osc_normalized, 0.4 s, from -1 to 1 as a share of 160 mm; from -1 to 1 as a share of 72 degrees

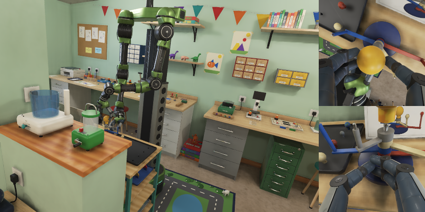R 356 28 794, 86 35 -37, 38 -93 0, 0, tips 0 -3 144, 12 5 146, -12 5 146. L 406 15 894, -13 21 -97, 51 -83 -24, 41, tips 0 29 145, 12 -29 146, -12 -29 146. Base. Camera 1191 1171 1443, -74 -61 -29, -66 75 11

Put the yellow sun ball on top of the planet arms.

[0.000, 0.000, 0.000, 0.000, 0.000, 0.000, 0.99, 0.000, 0.000, 0.000, 0.000, 0.000, 0.000, 0.000, 0.000, 0.000, 0.007, -0.002, -0.057, 0.000, 0.000, 0.000, 0.58, 0.000, 0.000, 0.000, 0.000, 0.000, 0.000, 0.000, 0.000, 0.000, 0.000, 0.000, 0.000]
